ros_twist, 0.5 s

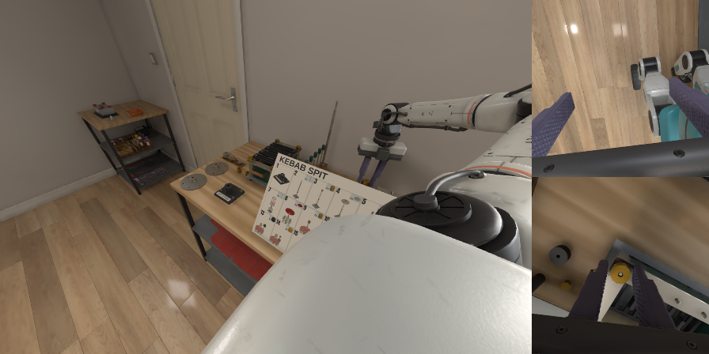R 145 -726 127, 0 0 -100, -94 -35 0, 33. L 248 279 365, 0 0 -100, 0 -100 0, 128. Base. Head -52 38. Camera 123 -68 559, 49 -62 -61, -79 -61 0

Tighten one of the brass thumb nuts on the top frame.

right_twist: {linear: {x: 0.001, y: 0.000, z: 0.000}, angular: {x: 0.00, y: 0.01, z: 0.94}}
right_gripper: {position: 0.033}
left_twist: {linear: {x: 0.000, y: 0.000, z: 0.000}, angular: {x: 0.00, y: 0.00, z: 0.00}}
left_gripper: {position: 0.128}
cmd_vel: {linear: {x: 0.000, y: 0.000}, angular: {z: 0.000}}
head: {pan: 0.00, tilt: 0.00}
